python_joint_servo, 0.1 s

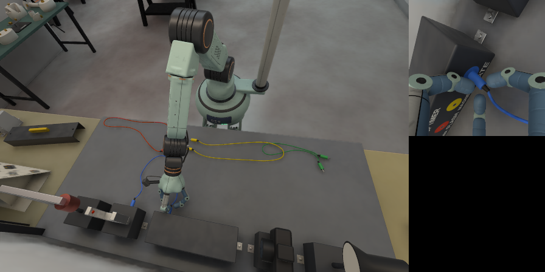R joints 12 23 114 149 13 26, 585 -103 46, 70 -5 -71, -71 5 -70, 22, tips 0 -12 127, 20 11 132, -16 14 132. Torso joints 205. Base. Camera 683 115 753, -51 -18 -84, -18 98 -9
arm.servo_j([0.202, 0.397, 1.984, 2.603, 0.219, 0.461])
arm.gripper.move(0.022)
arm.move_thumb(0.000, -0.012, 0.127)
arm.move_index(0.020, 0.011, 0.132)
arm.move_middle(-0.016, 0.014, 0.132)
torso.move(0.205)
base.move(0.000, 0.000, 0.000)

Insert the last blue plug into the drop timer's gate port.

arm.servo_j([0.197, 0.404, 1.961, 2.565, 0.199, 0.504])
arm.gripper.move(0.042)
arm.move_thumb(0.000, -0.035, 0.135)
arm.move_index(0.023, 0.015, 0.133)
arm.move_middle(-0.021, 0.014, 0.133)
